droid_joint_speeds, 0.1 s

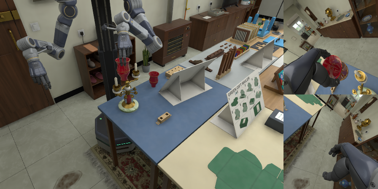R joints 74 32 -47 99 49 -90 -34, 435 -387 307, 1 1 -100, 93 38 1, 60, tips 15 9 124, 24 84 125, 6 84 125, -10 40 66, -21 39 59. L joints 24 46 -59 117 15 -102 44, 462 57 420, 16 -1 -99, -98 8 -16, 69, tips 16 -5 124, 24 -90 125, 6 -88 125, -10 -43 56, -22 -42 51. Torso joints 786. Base. Camera 1386 -27 917, -76 16 -63, 20 98 0

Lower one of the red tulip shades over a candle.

[0.00, 0.01, 0.00, 0.01, 0.00, -0.01, 0.02, 0.37, 0.000, 0.000, 0.000, 0.000, 0.000, 0.000, 0.000, 0.000, 0.000, 0.000, 0.000, 0.000, 0.000, 0.000, 0.000, -0.51, 0.26, 0.12, 0.11, 0.03, -0.37, 0.25, 0.44, 0.000, 0.000, 0.000, 0.000, 0.000, 0.000, 0.000, 0.000, 0.000, 0.000, 0.000, 0.000, 0.000, 0.000, 0.000, -0.004, 0.000, 0.000, 0.00]
